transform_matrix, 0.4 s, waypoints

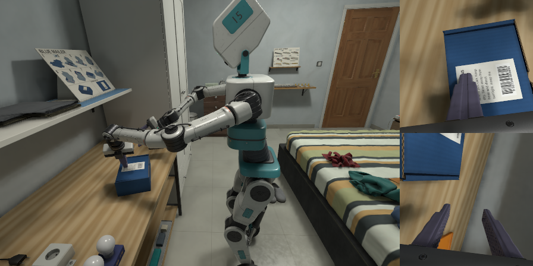R 673 30 159, 81 35 -47, 43 19 88, 60. L 658 204 97, 19 -44 -88, -92 -39 -1, 0. Base. Camera 105 1000 616, 17 -91 -37, -98 -17 -3
right matrix: -0.394 0.432 0.812 0.673 0.919 0.188 0.346 0.030 -0.003 0.882 -0.471 0.159; gripper: 0.060
left matrix: 0.340 -0.921 0.189 0.658 -0.811 -0.389 -0.436 0.204 0.475 -0.005 -0.880 0.097; gripper: 0.000
base: 0.000 0.000 0.000

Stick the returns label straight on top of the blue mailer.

right matrix: -0.393 0.432 0.812 0.674 0.920 0.188 0.345 0.031 -0.004 0.882 -0.471 0.157
left matrix: 0.342 -0.921 0.187 0.658 -0.812 -0.390 -0.433 0.204 0.472 -0.003 -0.882 0.092
